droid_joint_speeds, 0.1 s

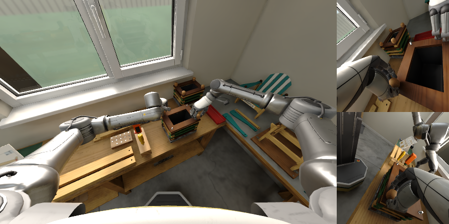R joints 57 52 -64 88 110 -68 -72, 614 -204 190, 1 -1 -100, -33 95 -1, 25, tips 15 31 134, 25 71 135, 7 72 135, -11 68 131. L joints 49 32 -66 103 24 -72 63, 651 32 194, 0 1 -100, -96 29 0, 24, tips 15 -30 134, 25 -70 135, 6 -71 135, -11 -67 131. Torso joints 850. Base. Head 0 49. Camera 136 -1 786, 66 0 -75, 0 -100 0

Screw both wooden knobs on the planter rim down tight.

[-0.09, 0.46, -0.47, 0.87, -1.27, 1.43, 2.57, 0.91, 0.000, 0.012, -0.001, 0.000, 0.000, 0.000, 0.000, 0.000, 0.000, 0.000, 0.000, 0.000, 0.45, 0.37, -0.35, -0.18, 1.51, 1.22, -2.10, 0.91, 0.000, 0.000, 0.000, 0.000, 0.000, 0.000, 0.000, 0.000, 0.000, 0.000, 0.000, 0.000, 0.001, 0.000, 0.000, 0.00, 0.00, 0.00]
